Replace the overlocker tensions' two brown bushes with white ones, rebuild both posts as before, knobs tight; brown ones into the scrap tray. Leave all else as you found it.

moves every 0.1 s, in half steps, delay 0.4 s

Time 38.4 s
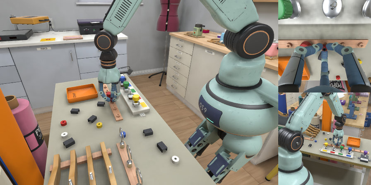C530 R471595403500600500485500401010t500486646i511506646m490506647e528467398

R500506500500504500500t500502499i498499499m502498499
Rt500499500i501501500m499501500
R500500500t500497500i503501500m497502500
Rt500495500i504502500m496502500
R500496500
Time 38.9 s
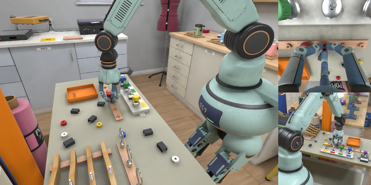C530 R471596403500600500484500401010t500486646i512506646m489506647e527467399

R500482500t500498500i502501500m496502500
R504464502t500495500i505503500m494504499
R518444504t500491500i509505500m490506499
R536432508t500491500
R563446515
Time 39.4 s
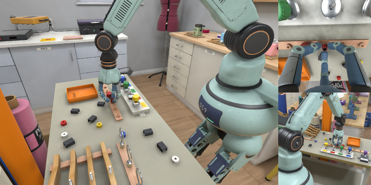C530 R471596403500600500483500401019t500482646i515508646m486508647e527467398

R585474521501498498500
R579500520i501501500
R557520515500498500500
R530544507
R510560502
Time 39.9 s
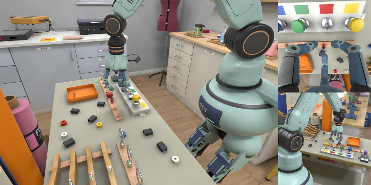C530 R481582405499600501483500401040t500472646i524513646m476514646e539457399

R500552500
R500534500t500505500i496498500m503498500
R502516501
R502506501m503498500
R500502500t500505500i496498500m503498500
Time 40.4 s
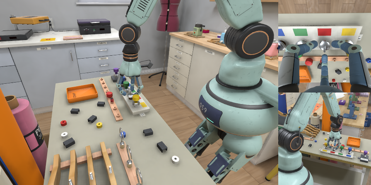C530 R492591408499600500485500401041t500471646i525514646m475514646e541455400

Ri496498500m503498500
Rt500505500i496498500m503498500
Rt500499500i501500500m501500500
Rt500503498i496498498m504498498
R500502500t500506497i493496496m507496497
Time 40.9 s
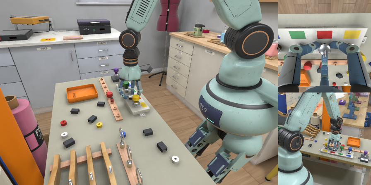C530 R492595408499600500485500401031t500478647i520512646m479512646e537458401

Rt500505498i495497498m504498498
R500500500t500504499m503498499
R500496500
R500482500
R500464500
R498446499
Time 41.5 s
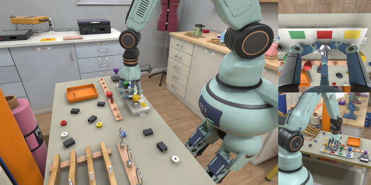C530 R492595408499600500485500401028t500479646i519511646m480511646e537458401

R495438496
R481456478t500504498i494497498m505497498
R464482459t500505498
R445508442i493497497m506496497
R436524434
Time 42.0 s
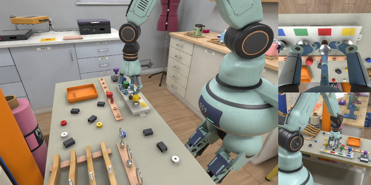C530 R492589408499600501485500401028t500479646i519511646m480512646e542454400

R446530440
R464528459
R481518478
Rt500504498i495497498m505497498
Rt500503499i496498499m504498499
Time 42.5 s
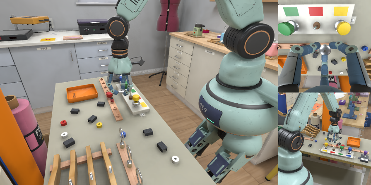C530 R481584396500600501485501401027t500480646i519511646m480511646e539457395

hold
hold
R499516502
R500532504
R501538503
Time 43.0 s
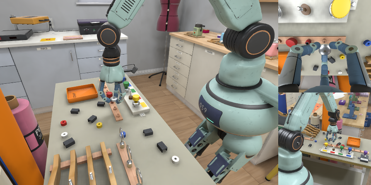C530 R476588390499600501485501401028t500479646i519511646m480511646e534461393

R500534500
R500526500500498500500
R500516500
R500506500500500500500
hold
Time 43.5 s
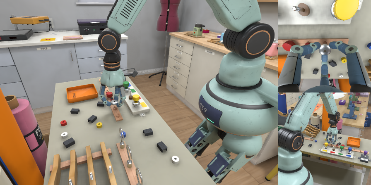C530 R476594391499600501485501401028t500479646i519511647m480511646e531464393

hold
R500504500500502500500t500501499i498499499m502499499
R500506500500504500500t500501500i499500500m501500500
R500504500t500498500i502501500m498501500
R500502500500502500500t500496500i504502500m496502500
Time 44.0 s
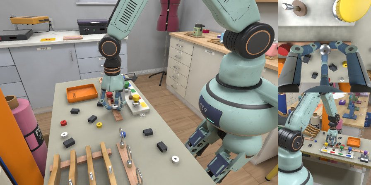C530 R476598391500600501485501401028t500479646i519511647m480511646e529466393

hold
R500498500t500497500m498501500
R500484500t500498500i503502501m501500500
R501468503i501501500m501500500
R507448508t500503499i496498499m504498499
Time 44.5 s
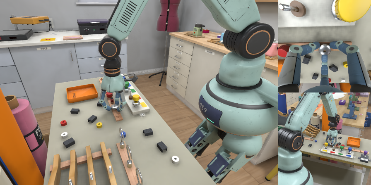C530 R476598391500600501483500401033t500477646i520512646m477513646e529467393

R515432516t500501500i498499500m502499500
R533436535t500502500i496498499m503498499
R550454554500498500500t500498501i501500501m499500501
R558476561t500502500i497498499m503498499
R556494560501498498500t500500501i501500501m500500501
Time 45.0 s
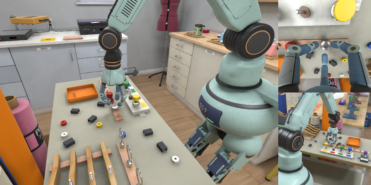C530 R476592392500600501483501401036t500475646i523513646m478513646e533462393

R540516542
R521534522501498498500
R507550508
R501558503
R500548500
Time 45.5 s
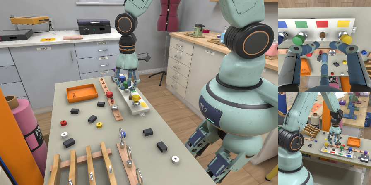C530 R490582406499600500484500401031t500476647i520511646m480511646e545452399

R500530500t500506500i495497500m505497500
R500514500
R500506500t500506500i495497500m505497500
Rt500506500i495497500m505497500
Rt500506500i495497500m505497500
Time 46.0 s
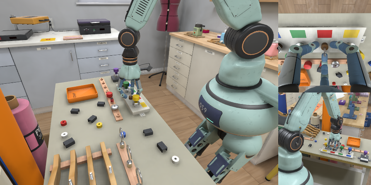C530 R492594408500600500485500401032t500476647i521512647m479512647e538457401

Rt500506500i495497500m505497500
Rt500503498i496498498m504498498
Rt500504497i495497496m505497496
hold
R500500500t500505498i493497497m506497497
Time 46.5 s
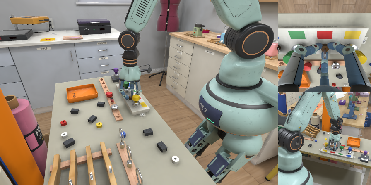C530 R492595408500600501485501401017t500485648i515508648m485508648e537458401

R500484500t500508496i489494495m510494495
R500462500t500511495i486492493m514492493
R500442500i486492492
R497432501
R482452505m513493493
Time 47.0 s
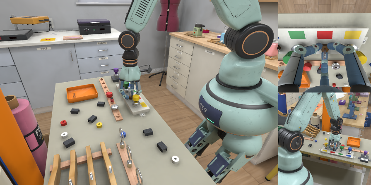C530 R492595408500600501485501401016t500485647i514508646m486508646e536458401

R462476511
R434494520
R408500529
R397502533
R397500533
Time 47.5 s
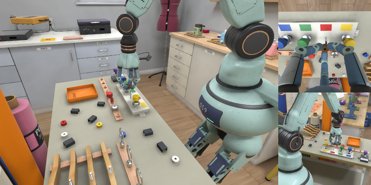C530 R490582408500600501485501401014t500486646i514508646m487507646e545452400

R396500532
R397504533
R398512531
R401518530
R423526524
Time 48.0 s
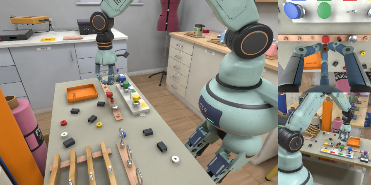C530 R464581417501600501485501401014t500486646i514508646m487507646e532463404

R449528516
R473518507
hold
R500500500499500502500
hold
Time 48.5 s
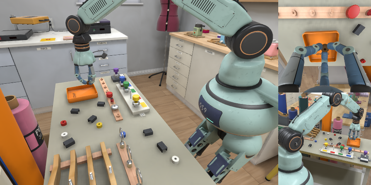C530 R440586425501600501485501401014t500486646i514508646m487507646e517483409

hold
R500510500
R500524500
R500542500
R500552500t500508496i489494494m510496495
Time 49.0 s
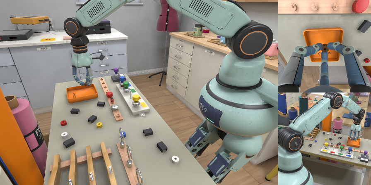C530 R437587425500600500485500401014t500486646i514508646m487507646e514487410

R502546501t500503499i496498499m504498499
R501532498t500499500i501501500m499500500
R501516498t500497500i503501500m497501500
R500504500t500495499i504502499m496502499
Rt500493500i505503500m495503500
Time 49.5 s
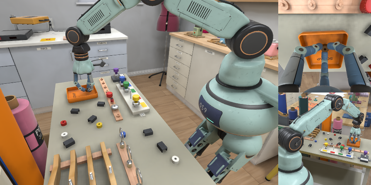C530 R437596425500600500485500401015t500486646i514508646m487508646e512492411

Rt500493500i505503500m495503500
R500498500t500494501i504503501m495503501
R500484500i503503501
R501466498t500497501i502502501
R509446491t500499500
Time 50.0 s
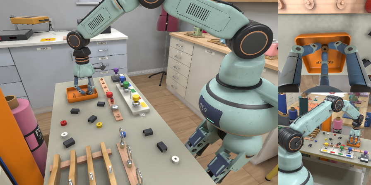C530 R437599425500600500485500401024t500480646i518510646m483510646e511494411

R521436479i500499500
R541450457t500501500i499499500
R559474437
R568492428
R571498427
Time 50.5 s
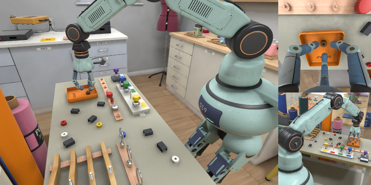C530 R439590424500600500485500401033t500475647i521513647m479512647e514489410

R571500427
R571500425
R572500423
R571498425
R569498426
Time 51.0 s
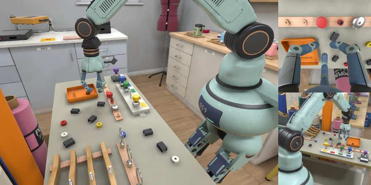C530 R454585408499600501485501401032t500476647i520512647m479512647e524472401

R571500425
R572500423
R571500425
R571500425
R571500425
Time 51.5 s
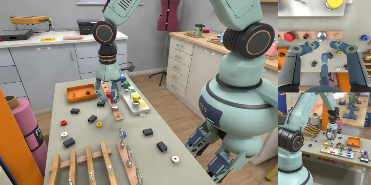C530 R473585387499600501485501401032t500476647i520512647m479512647e534461391

R572500423
R571500425
R570500424
R570500424
R571500425
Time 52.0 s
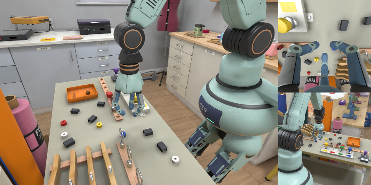C530 R495585364499600501485501401032t500476647i520512647m479512647e544454383

R573500426
R571504427
R568512428
R552520442
R535524461
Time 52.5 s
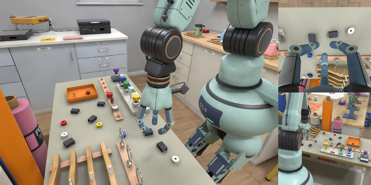C530 R514585343499600501485501401032t500476647i520512647m479512647e553451374

R517516481
hold
R500500500
hold
R500502500
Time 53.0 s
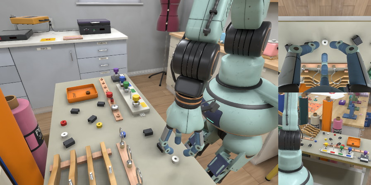C530 R529590328499600501485501401032t500476647i520512647m479512647e557453365

R497510501
R497520501
R496534500
R493544501
R495538502
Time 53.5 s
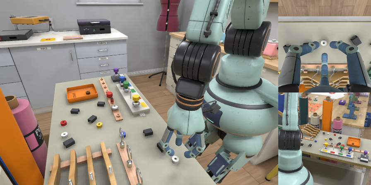C530 R529590328499600500485500401032t500476647i520512647m479512647e556453364

R497524501t500505500i495497500m504498500
R500512500
R500506500t500505500i495497500m505497500
Rt500505500i495498500m505497500
Rt500505500i495498500m505497500
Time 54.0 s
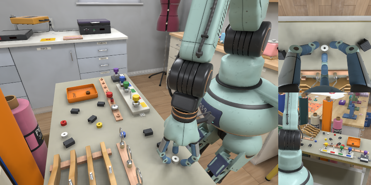C530 R527599328500600500485500401032t500476647i520512647m479512647e551459360

Rt500505500i495497500m505497500
Rt500501499i498499499m501499499
Rt500505497i493496496m506496496
Rt500509495i488494493m512494493
R500500500t500511495i486492492m514492492
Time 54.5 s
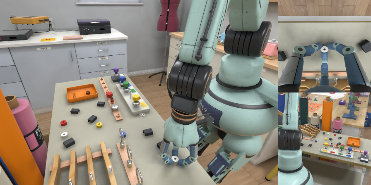C530 R527600328500600500485500401018t500484647i514508647m485509647e550460359

R500484500
R500462500
R500438504
R494424513i488492493
R483428538
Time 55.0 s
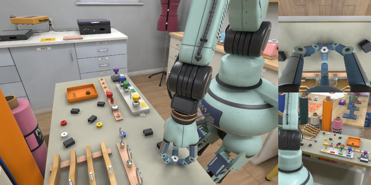C530 R527600328500600500485500401015t500485646i513507646m486508646e550460359

R470442566
R461466586
R456490597
R454500598
R455500598
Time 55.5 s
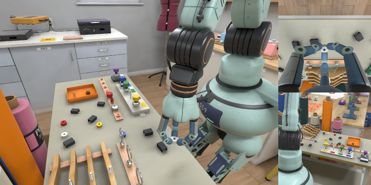C530 R525583334499600500485500401015t500485646i513507646m486508646e558450370

R455500598
R455502600
R455502600
R455502600
R454502598
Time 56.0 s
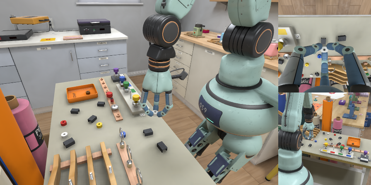C530 R513580360500600499485499401015t500485646i513507646m486508646e558446382

R455502600
R455502600
R457506595
R465512577
R477520551
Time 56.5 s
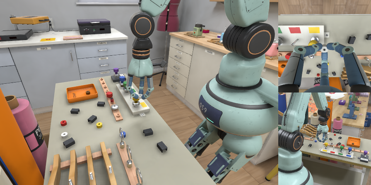C530 R502580384500600499485499401015t500485646i513507646m486508646e553447392

R488514527
R496506509
R500500500502500501500
hold
hold
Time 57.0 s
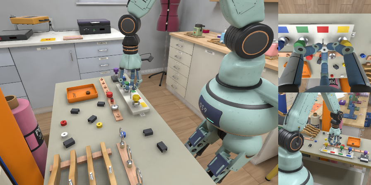C530 R493582407500600499485500401015t500485646i513507646m486508646e546452400

hold
R500506500
R501510498
R499512497
R500512500
hold
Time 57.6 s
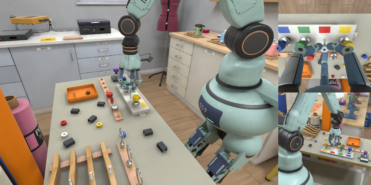C530 R492583408500600500485500401015t500485646i513507646m486508646e545452400

R500502500
hold
hold
R500508500
R500518500
